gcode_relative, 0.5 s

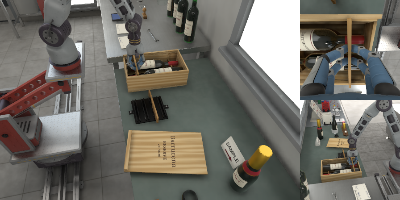R 656 -132 116, -1 -1 -100, -100 0 1, 1, tips 19 -9 145, 18 8 146, -18 7 145, -18 -10 145. Base. Camera 532 -1069 835, 15 67 -73, 98 -21 1

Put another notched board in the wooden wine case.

G91 G1 X-0.1 Y0.0 Z-27.0 A0.0 B0.0 C0.0 S0.0
